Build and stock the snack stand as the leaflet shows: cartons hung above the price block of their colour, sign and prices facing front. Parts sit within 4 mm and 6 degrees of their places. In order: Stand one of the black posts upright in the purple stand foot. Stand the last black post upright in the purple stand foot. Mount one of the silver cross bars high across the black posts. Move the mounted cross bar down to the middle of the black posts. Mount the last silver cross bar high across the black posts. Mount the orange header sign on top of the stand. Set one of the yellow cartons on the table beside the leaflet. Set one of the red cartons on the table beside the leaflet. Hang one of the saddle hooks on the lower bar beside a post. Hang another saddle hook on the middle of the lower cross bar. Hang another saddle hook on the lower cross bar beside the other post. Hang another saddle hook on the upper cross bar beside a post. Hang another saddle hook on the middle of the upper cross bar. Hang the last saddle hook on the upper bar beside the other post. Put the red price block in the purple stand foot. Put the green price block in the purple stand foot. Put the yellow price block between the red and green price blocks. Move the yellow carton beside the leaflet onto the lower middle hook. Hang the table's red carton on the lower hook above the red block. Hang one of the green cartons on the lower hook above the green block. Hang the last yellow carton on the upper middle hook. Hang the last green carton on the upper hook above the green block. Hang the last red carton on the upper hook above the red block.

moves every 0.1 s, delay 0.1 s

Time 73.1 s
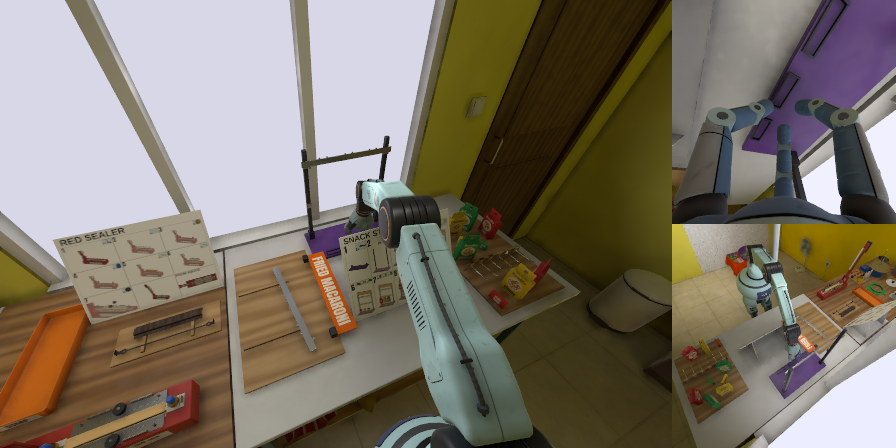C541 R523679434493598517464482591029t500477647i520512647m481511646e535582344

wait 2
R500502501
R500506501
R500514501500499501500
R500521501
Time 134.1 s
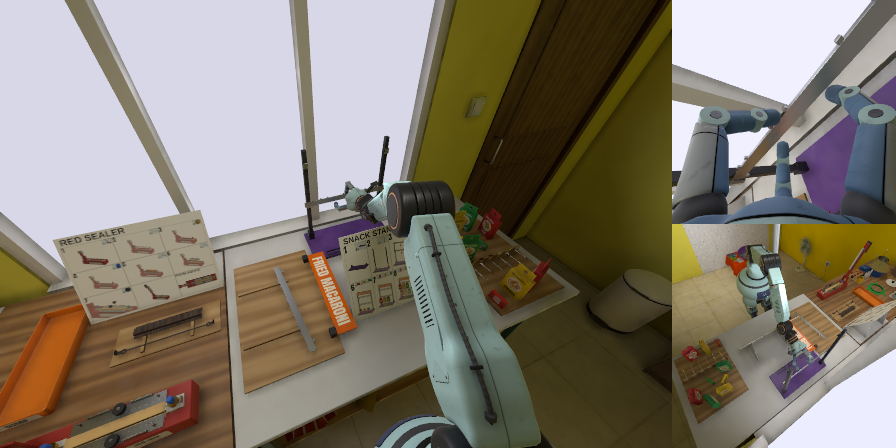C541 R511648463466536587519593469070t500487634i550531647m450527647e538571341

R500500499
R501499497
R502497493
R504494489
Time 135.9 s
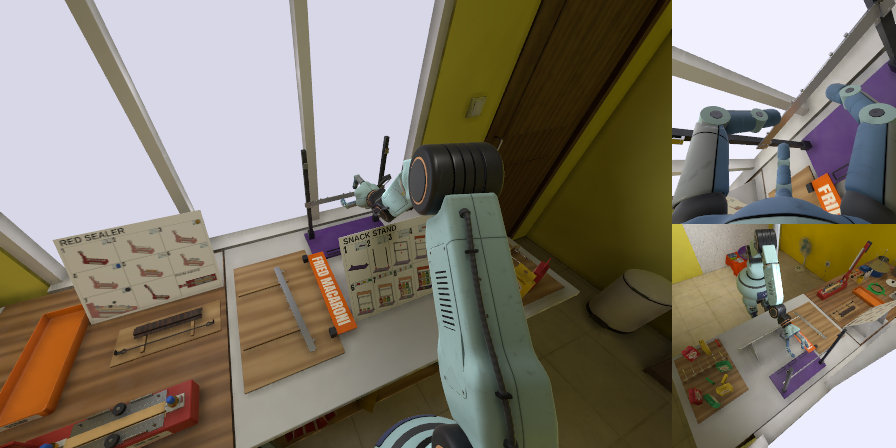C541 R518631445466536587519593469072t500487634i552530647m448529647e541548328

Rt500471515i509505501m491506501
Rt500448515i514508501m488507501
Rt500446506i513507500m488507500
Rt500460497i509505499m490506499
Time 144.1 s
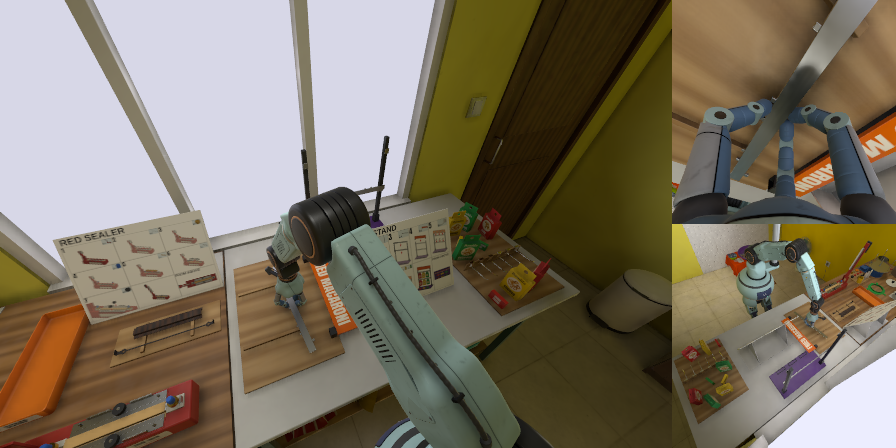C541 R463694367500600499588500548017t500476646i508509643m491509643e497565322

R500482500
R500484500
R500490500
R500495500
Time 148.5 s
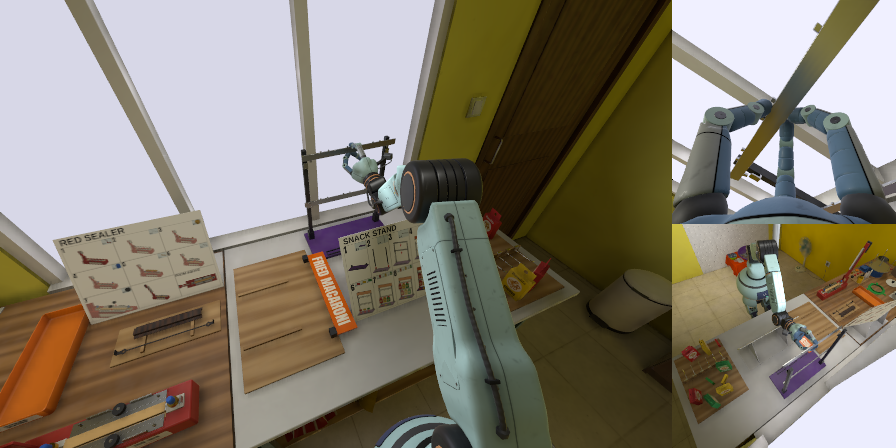C541 R514599459461480590495598520016t500476646i508509643m491509643e541557334

hold
R499500501i497492497
R498500503
R498500505
R498500505501500500500
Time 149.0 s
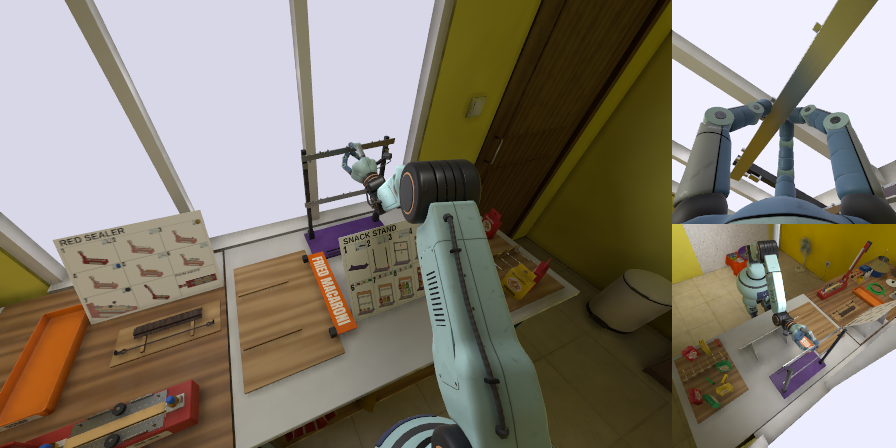C541 R513599460461480590495598520016t500476646i508509643m491509643e540558335

R498500505
R498501505
R498502505501500500500
R498502505
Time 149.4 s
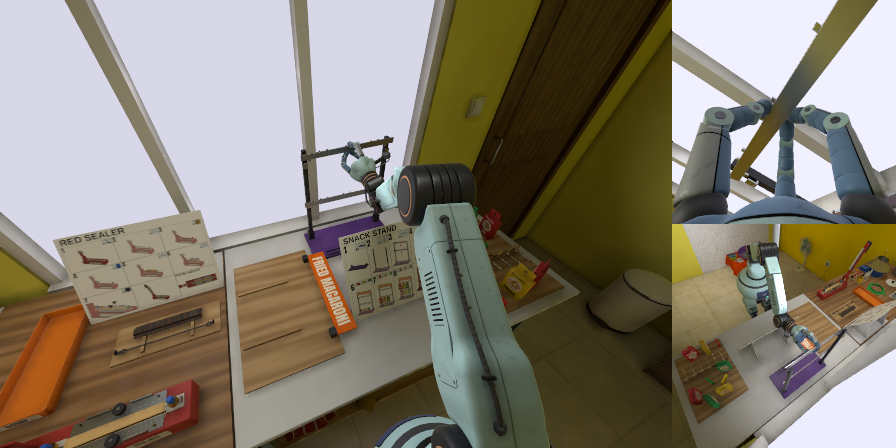C541 R513599462461479590496598521016t500476646i508509643m491509643e540560336

R498503504501500500500
R499504502
R499505501
R499505501499500500500
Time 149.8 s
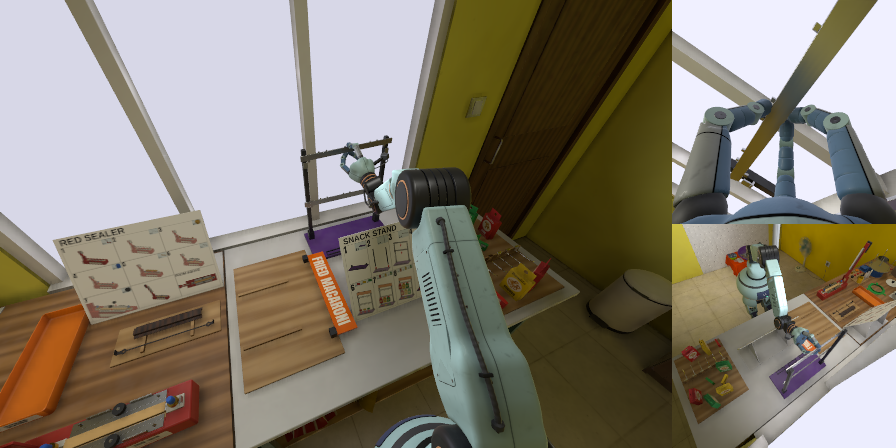C541 R512601463461478589496597522016t500476646i508509643m491509643e540563337

R500506500497500499500
R500505500495500498500
R500504500494500498500
R500504500494500498500
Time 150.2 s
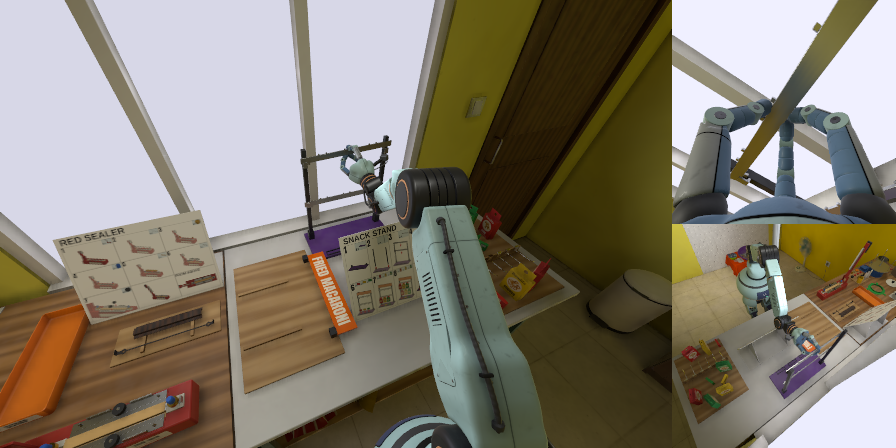C541 R512603464461483590497598518016t500476646i508509643m491509643e540563337

R501505499494500497500
R501504498495500498500
R499503497
R497503496
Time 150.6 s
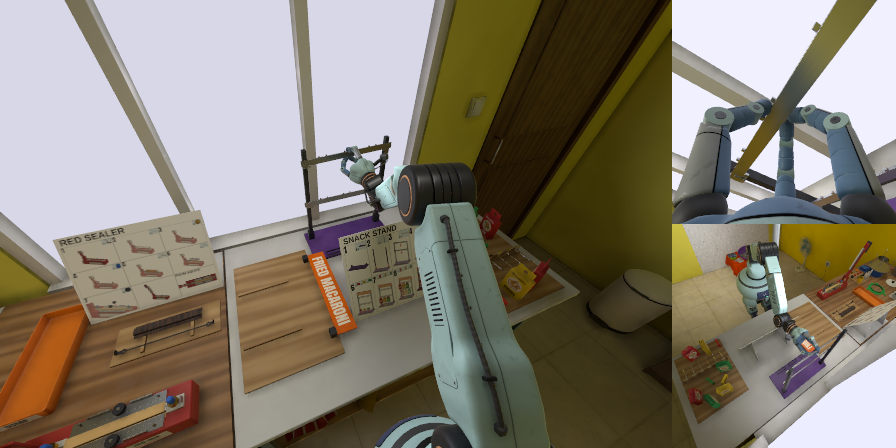C541 R512605463461491591500599510016t500476646i508509643m491509643e540560336

R498503498
R500503500499500501500
R501503500499500502500
R501502500
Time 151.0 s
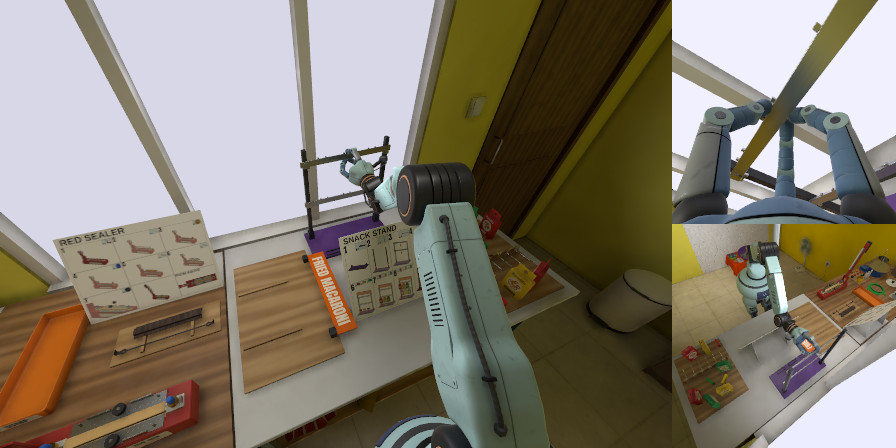C541 R511607462461491592499600509016t500476646i508509643m491509643e540560335

hold
hold
R500500500i496494498
Rt500504499i498497499m502498499
Rt500499500i501500500m499500500
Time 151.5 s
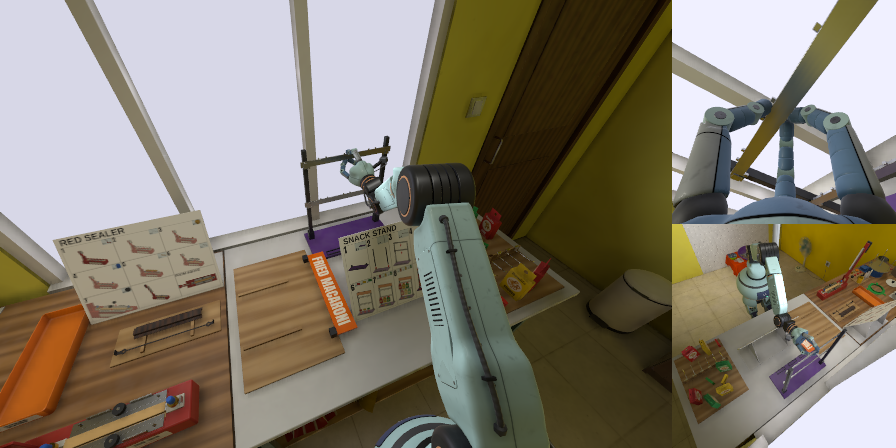C541 R512607462461491592498600509016t500476646i508509643m491509643e540560336

Rt500497500i502501500m498501500
Rt500496500i504502500m496502500
Rt500492499i513505501m487505501
Rt500495500i518506502m483506503
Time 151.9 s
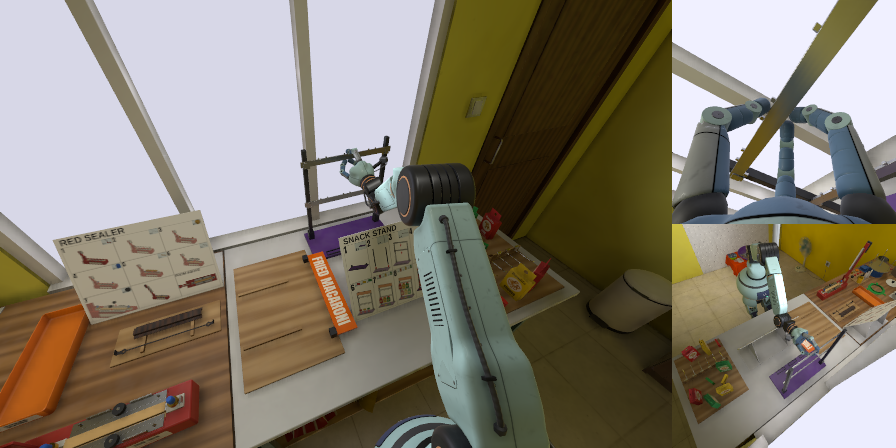C541 R512607462461491592498600509021t500473647i509511644m489511643e540560336

Rt500499500i518505502m485505503
Rt500502500i508502502m493502502
Ri501500501m499500501
Ri498499501m501499500
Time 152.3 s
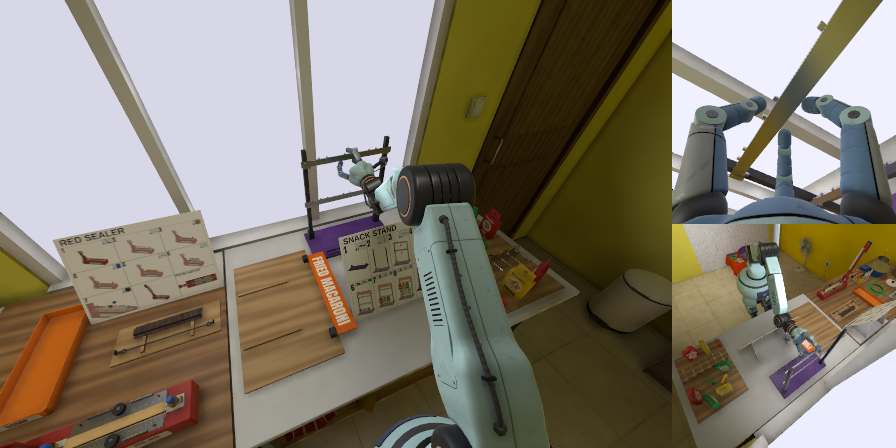C541 R512607462461491592498600509047t500469647i528516646m473516646e540560336

hold
hold
R501500498
R502500496
R505501490
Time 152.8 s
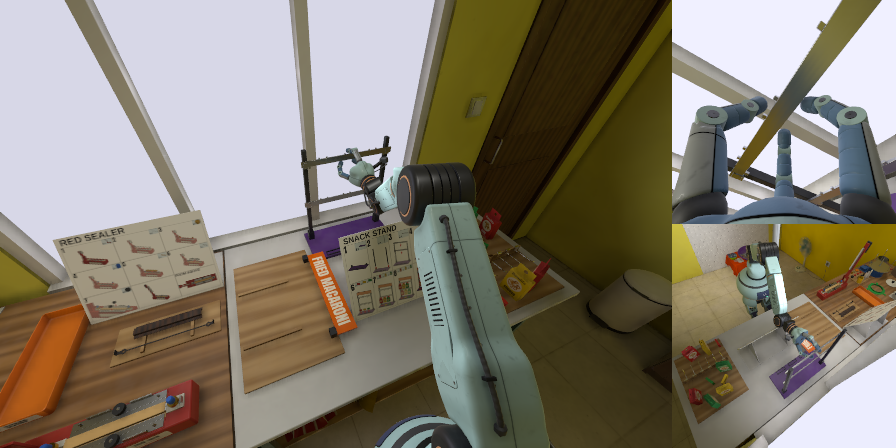C541 R512607462461491592498600509044t500470646i526515647m474515646e540560336

R507502485
R506501485
R504501490
R502501496
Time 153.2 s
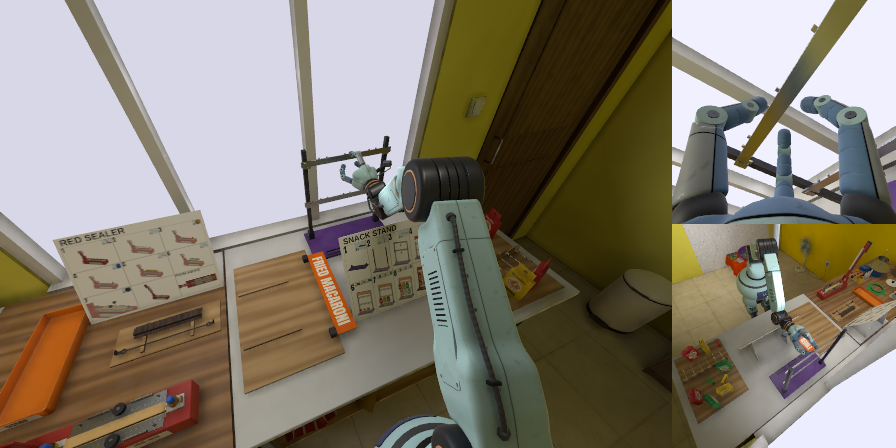C541 R514608456461491592498600509044t500470646i526515647m474515646e541556334

hold
hold
R494501495499497499500t500491500i508504500m492504500
R486503490498493498500t500480500i518510500m482510500
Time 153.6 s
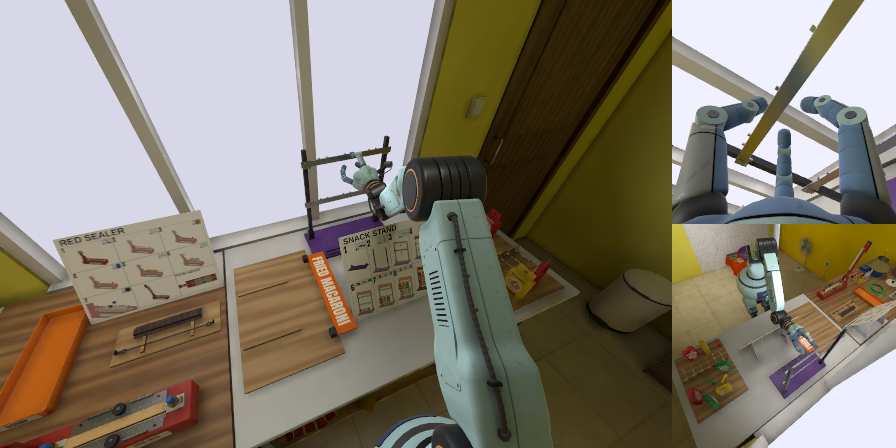C541 R514608455460491591498600509044t500470646i526515647m474516646e541556333

R472507480496487496500t500470500i527515500m473515500
R459513470494481495500t500470500i528516500m472516500
R453516464492478494500t500479500
R453518461491477493500i510506499
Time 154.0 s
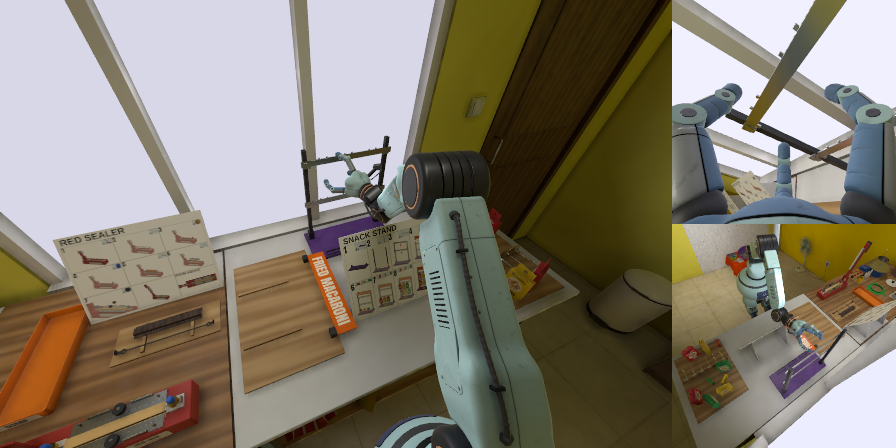C541 R500612445442500581503600502111t500436647i554531648m445532647e540553331

R455521459490477492500
R459522458489477491500
R461524456488478490500
R465527454488478488500
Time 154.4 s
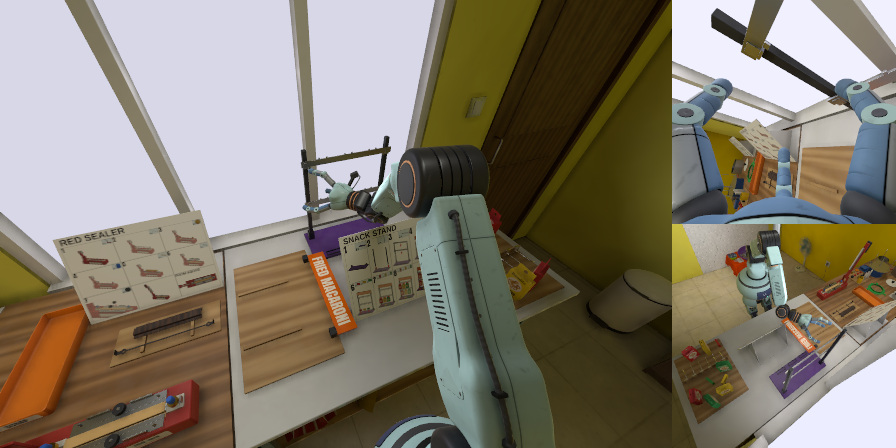C541 R481621427420519557516598490124t500430647i560535647m439535647e537550329

R469530452488478486500
R473530453488479485500
R477532453489479482500
R482534455490479480500
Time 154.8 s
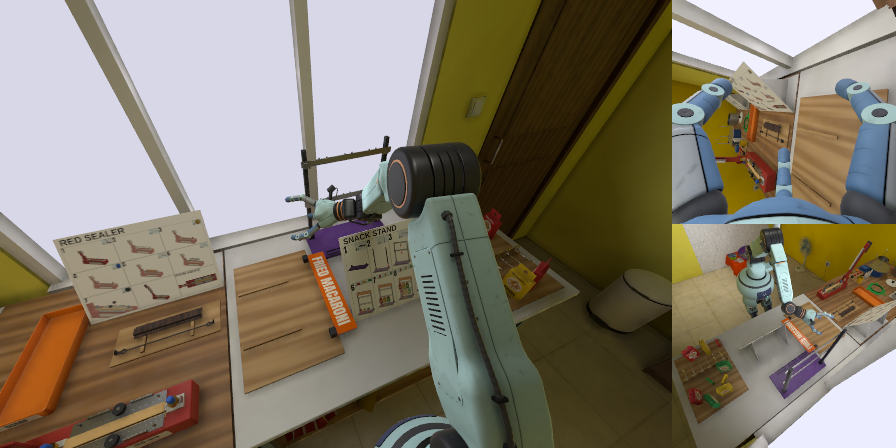C541 R468635405414543526540590482124t500430647i560535647m439535647e533548327

R488535458492480478500
R494535463494481477500
R499533471497483476500
R502531478499484475500
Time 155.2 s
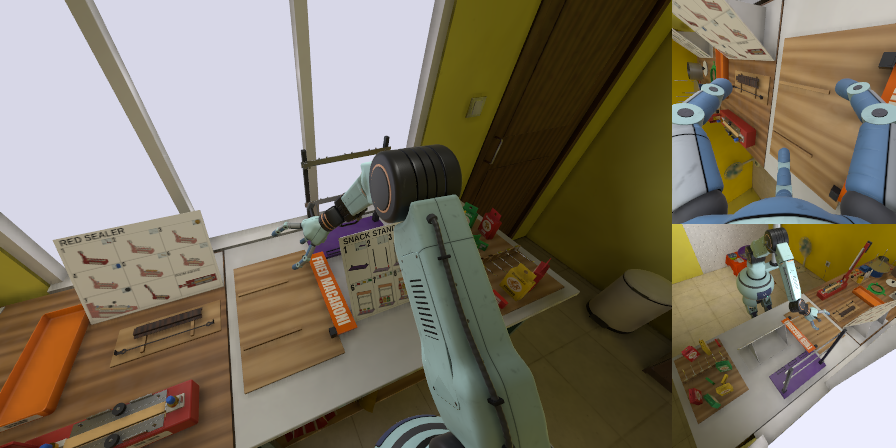C541 R464650387429570497570571490124t500430647i560535647m439535647e527549326

R505529487502484475500
R508527494505485476500
R510525502508486476500
R511524508509485476500
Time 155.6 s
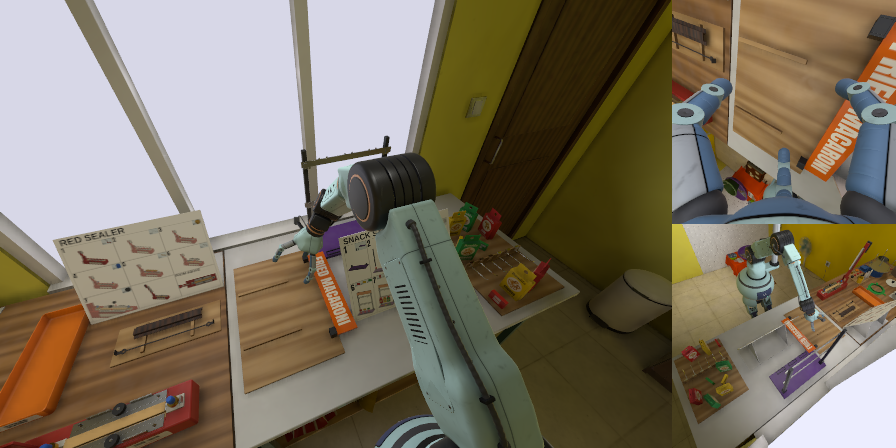C541 R468663382460591488590542511124t500430647i560535647m439535647e519552326

R513523516510486477500
R518524521511487479500
R525526521509490483500
R531527519506495488500
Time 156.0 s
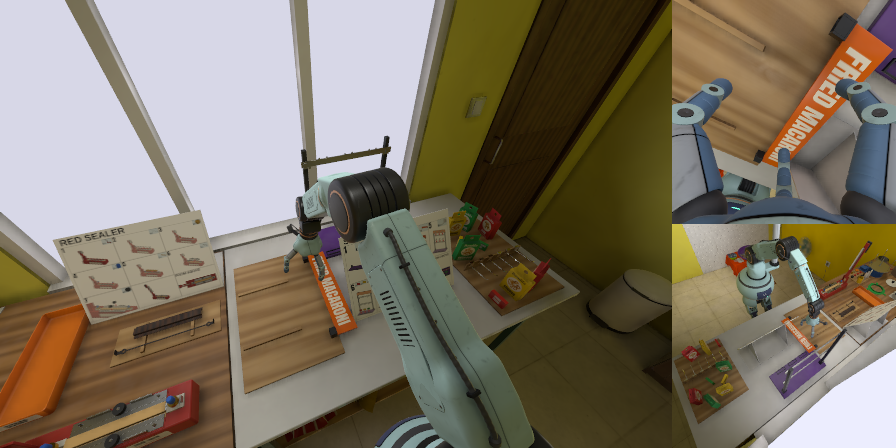C541 R476674390492600497594509534124t500430647i560535647m439535647e512559328

R530525515503498494500
R526522510
R518515506500500499500
R511509503
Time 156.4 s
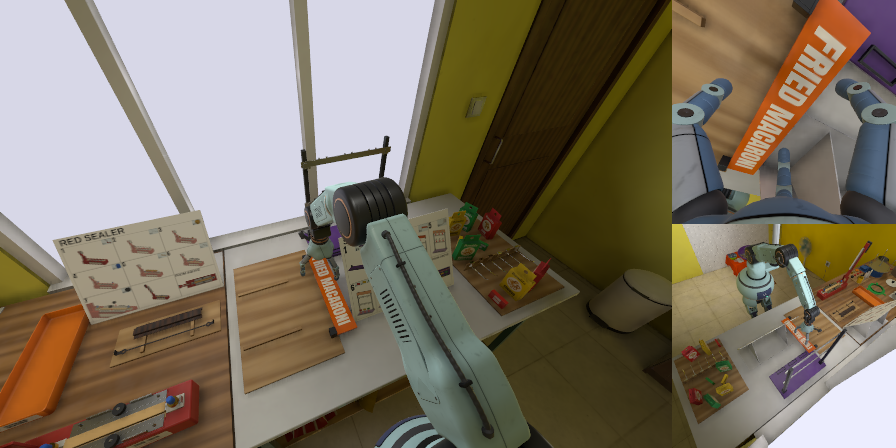C541 R488684395499600500593501537124t500430647i560535647m439535647e513566332

hold
R501502500
R500500500
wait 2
R501503500
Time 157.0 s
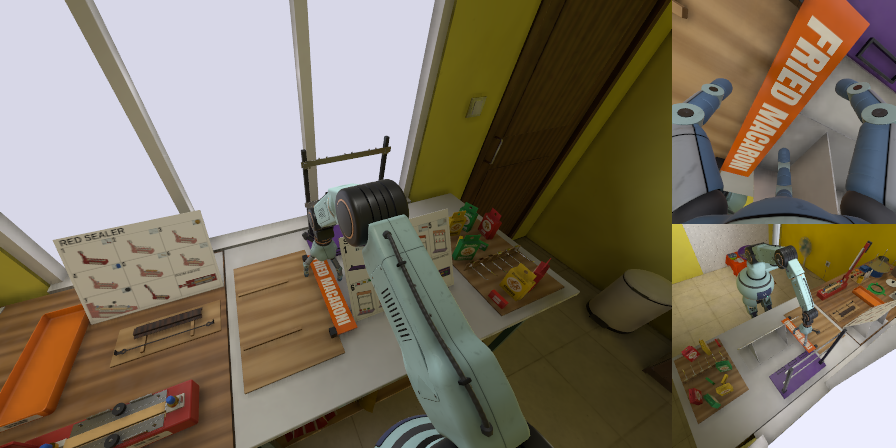C541 R489685396500600500593500536124t500430647i560535647m439535647e514568333

R502506501
R504512502
R505517502
R504518502
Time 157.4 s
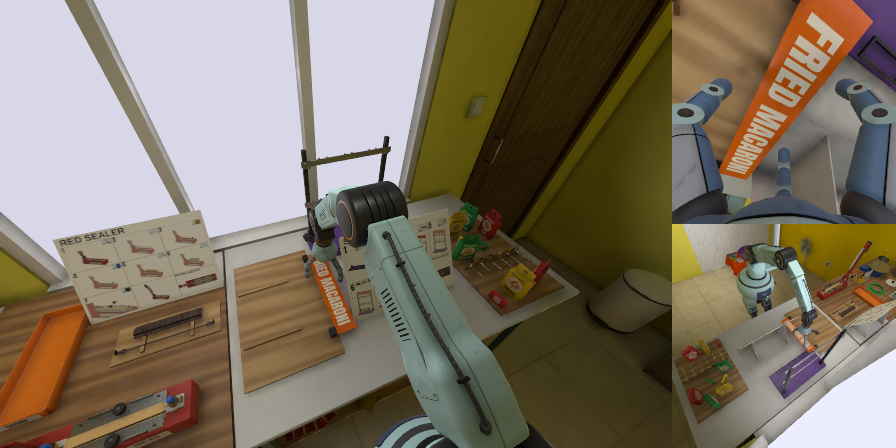C541 R490688396500600500593500536124t500430647i560535647m439535647e514570334

R502516501
R501510500
R500506500
R500503500
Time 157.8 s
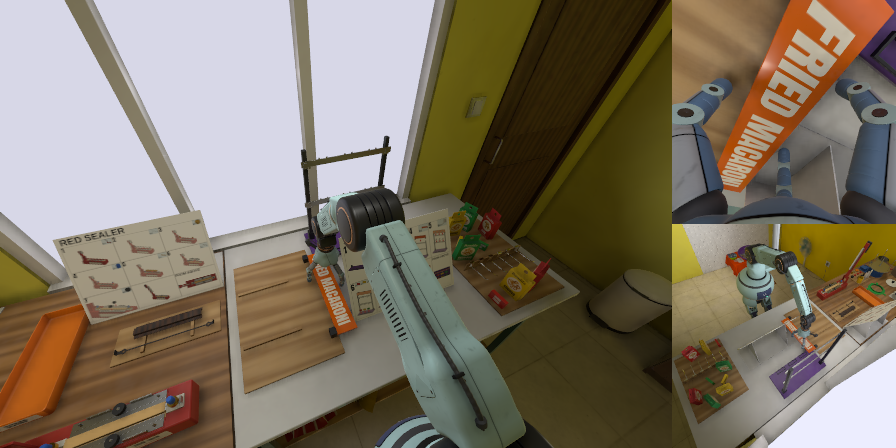C541 R491695397500600500593500536124t500430647i560535647m439535647e514574336

hold
hold
hold
Rt500513500i490494500m510494500
hold
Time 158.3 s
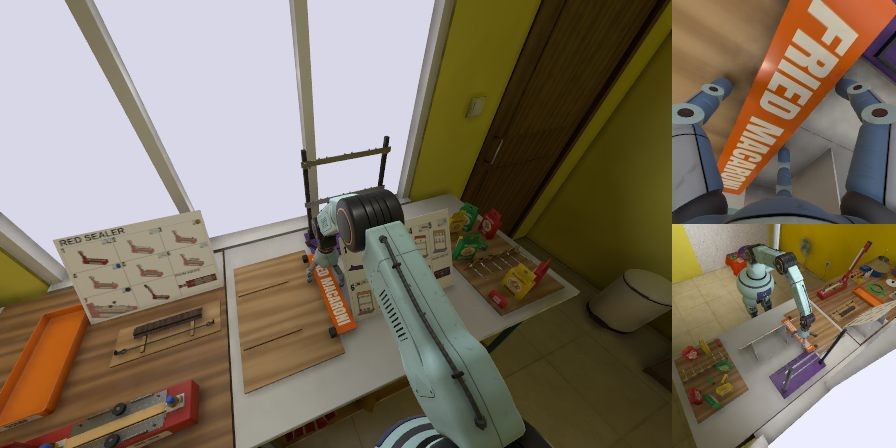C541 R491696397500600500593500536123t500430647i560535647m440535647e514575336

Ri490494500m510494500
Rt500504500i490494500m510494500
Rt500503500i490494500m510494500
Rt500504500i490494500m510494500
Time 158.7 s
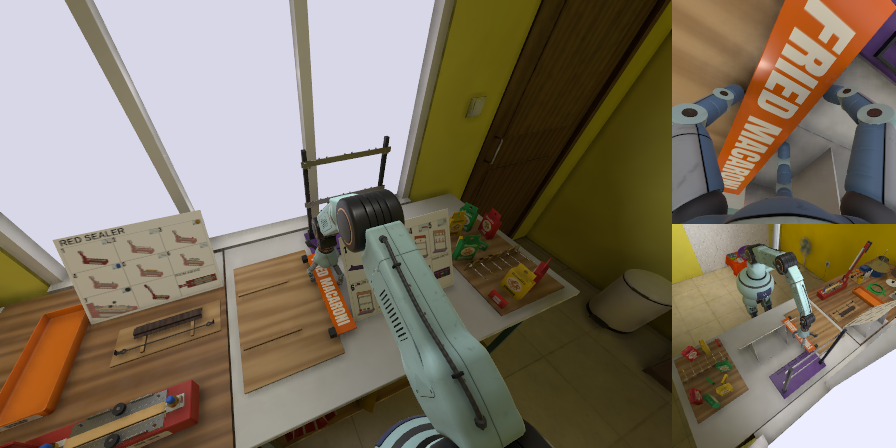C541 R491696397500600500593500536095t500443647i547527647m453527647e514575336

Rt500494500i490494500m498501500
Ri490493500
Ri490493500
Rt500508499i498498499m506496499
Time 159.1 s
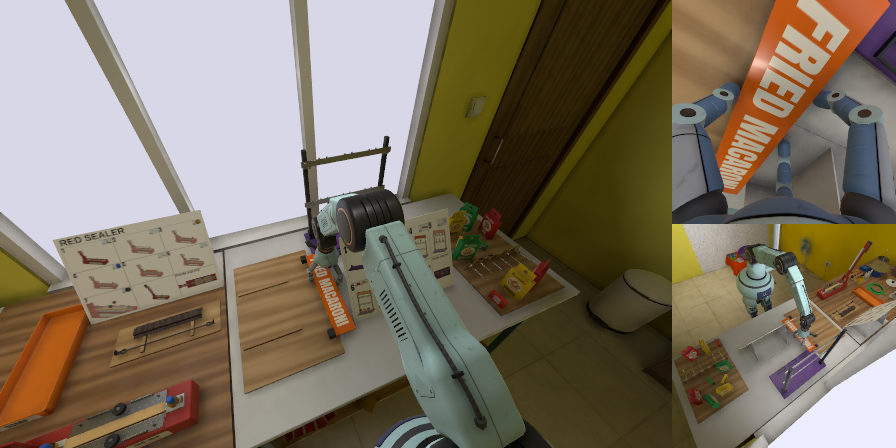C541 R491696397500600500593500536090t500437647i537522647m454527647e514575336

Rt500515500i494496498m515491499
Rt500519499i488492496m520488497
Rt500516499i485489495m516490497
Rt500520499i484486495m513489497
